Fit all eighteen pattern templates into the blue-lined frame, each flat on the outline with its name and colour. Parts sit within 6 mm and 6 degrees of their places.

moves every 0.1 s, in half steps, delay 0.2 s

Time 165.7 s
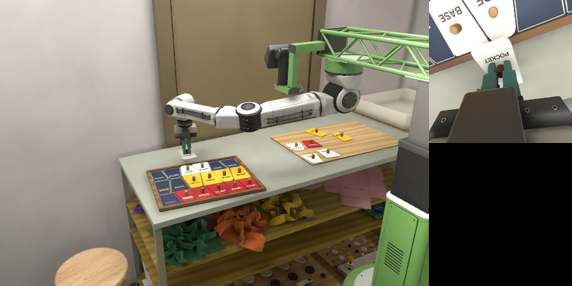C523 R467675636500600500401500487012e533616586

R500498500
Re504518501
hold
hold
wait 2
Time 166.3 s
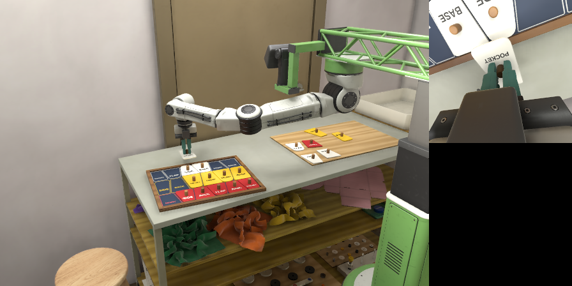C523 R467675636500600500401500487012e533619586

hold
B499504500
B496512500
B492520500
B490527500
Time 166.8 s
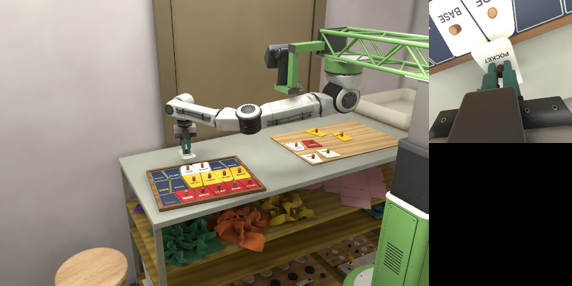C523 R466675635500600500401500487012e533618586

B488532500
B486536500
B485539500
B486539500
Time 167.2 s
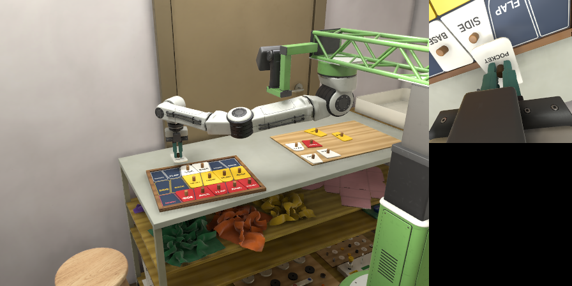C523 R457675626500600500401500487012e524618577

B487537500
B488533500
B489528500
B492521500
